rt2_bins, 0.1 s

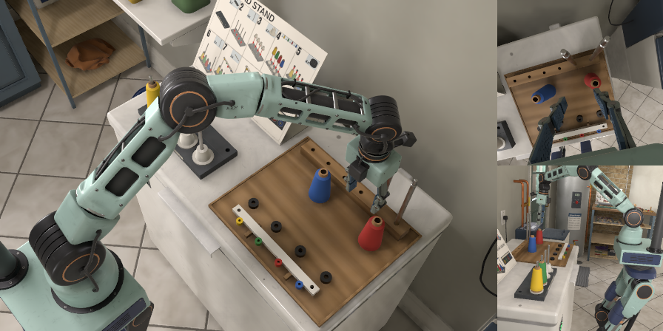R 592 -274 191, 9 -1 -100, -8 -100 0, 64. Base. Camera -35 -552 1209, 40 42 -82, 72 -70 -1

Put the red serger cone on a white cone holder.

0 130 116 122 128 128 128 137 128 128 128
